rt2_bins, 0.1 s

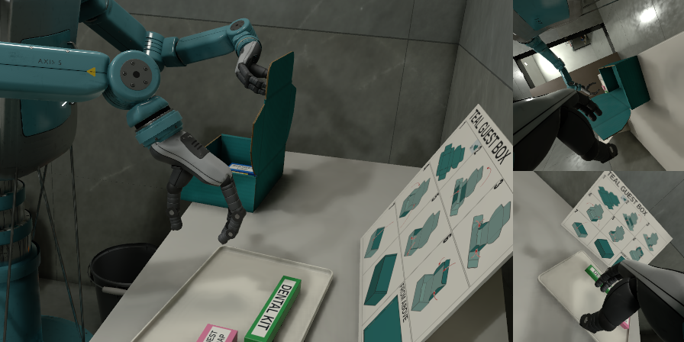R 564 -370 97, -2 0 -100, 100 -8 -2, 57, tips 15 11 124, 21 83 125, 4 83 125. L 567 240 177, 83 -42 -37, 45 89 0, 58, tips 15 -10 124, 21 -83 125, 4 -83 125. Camera 746 -1101 456, -14 93 -34, 98 17 7

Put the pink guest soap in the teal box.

0 135 111 126 128 128 128 105 128 128 128 128 128 128 128 128 128 128 128 128 128 128 128 101 128 128 128 128 128 128 128 128 128
